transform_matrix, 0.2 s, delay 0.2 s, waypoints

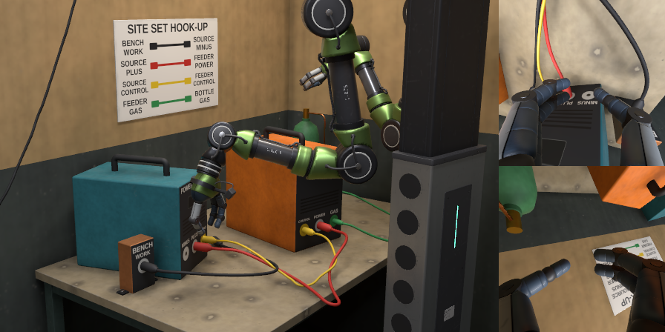R 564 -209 435, 62 52 -59, -49 84 22, 31, tips 0 -24 129, 12 24 130, -12 24 130. L 273 442 156, 14 -15 -98, -21 96 -18, 34, tips 0 26 145, 12 -25 146, -12 -25 147. Base. Camera -1019 1446 712, 73 -65 -24, -66 -75 0
right matrix: -0.610 -0.494 0.619 0.564 -0.157 0.841 0.517 -0.209 -0.776 0.219 -0.591 0.435; gripper: 0.031; thumb: 0.000 -0.024 0.129; index: 0.012 0.024 0.130; middle: -0.012 0.024 0.130
left matrix: -0.966 -0.213 0.145 0.273 -0.235 0.960 -0.154 0.442 -0.106 -0.182 -0.977 0.156; gripper: 0.034; thumb: 0.000 0.026 0.145; index: 0.012 -0.025 0.146; middle: -0.012 -0.025 0.147
base: 0.000 0.000 0.000

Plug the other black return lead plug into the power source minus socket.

right matrix: -0.610 -0.495 0.619 0.564 -0.157 0.841 0.517 -0.208 -0.776 0.219 -0.591 0.436; gripper: 0.030; index: 0.012 0.023 0.130
left matrix: -0.984 -0.137 0.112 0.319 -0.163 0.950 -0.266 0.335 -0.070 -0.280 -0.957 0.158; gripper: 0.035; thumb: 0.000 0.025 0.145
base: 0.000 0.000 -0.001
